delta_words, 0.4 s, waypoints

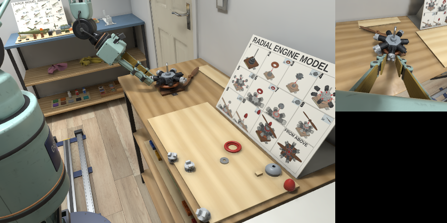R -133 493 1080, 70 71 -5, -8 0 -100, 36. Camera 1353, -5 53 84, 100 9 0

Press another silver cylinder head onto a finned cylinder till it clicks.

R left 21 down 1 away 4 tipaway 0
